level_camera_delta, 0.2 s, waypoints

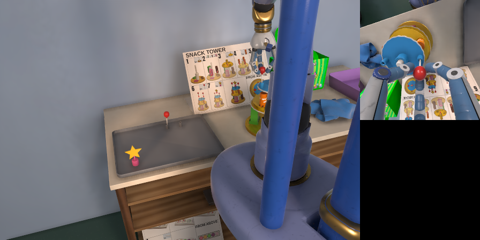R 286 440 1061, 6 100 1, -86 4 50, 25, tips 0 -20 147, 17 10 147, -19 10 146. Base. Camera 711, -4 52 85, 100 7 0

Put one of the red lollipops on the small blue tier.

R500500500500500500512t500492500i508504500m493504500 B500500500
